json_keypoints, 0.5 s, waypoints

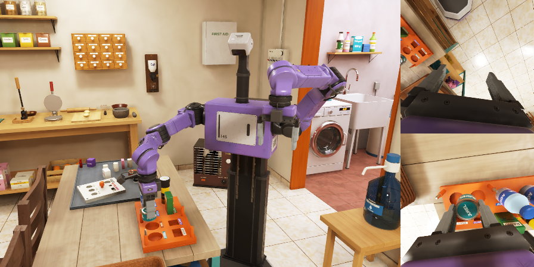R 652 -139 953, -1 0 -100, -68 -73 1, 51. L 520 274 1231, 0 0 -100, 0 100 0, 94. Base. Camera 1445 456 1534, -86 -42 -29, -44 90 0
{"right": {"points": [653.5, -139.1, 1073.4, 676.4, -113.4, 953.1, 628.1, -165.0, 953.7]}, "left": {"points": [519.9, 273.5, 1350.8, 519.8, 330.7, 1230.9, 519.8, 216.7, 1230.7]}, "base": [0.0, 0.0, 0.000]}

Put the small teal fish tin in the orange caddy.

{"right": {"points": [668.8, -104.0, 1023.4, 690.8, -80.7, 903.3, 646.5, -128.2, 903.5]}, "left": {"points": [518.7, 273.4, 1351.1, 518.6, 330.5, 1231.2, 518.5, 216.5, 1231.1]}, "base": [0.1, 0.0, 0.001]}
